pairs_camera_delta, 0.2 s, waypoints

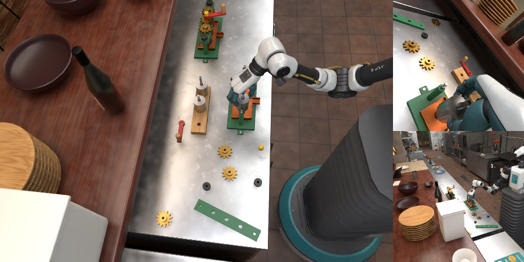R 175 -120 1122, 11 44 89, -92 38 -7, 39, tips 15 20 124, 24 74 125, 6 73 125, -10 43 56, -22 42 51. Base. Camera 1078, -11 -44 -89

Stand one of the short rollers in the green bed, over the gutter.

position x=+0 y=+2 z=+4 rotation rx=-0.1 ry=+0.5 rz=-0.2 grip=-15 thumb thumb_x=+3 thumb_y=+36 thumb_z=-12 index index_x=-3 index_y=-19 index_z=-5 middle middle_x=+0 middle_y=-17 middle_z=-6 ring ring_x=+0 ring_y=+0 ring_z=+0 little little_x=+0 little_y=+0 little_z=+0 | base forward=+0 left=+0 turn_left=+0.0
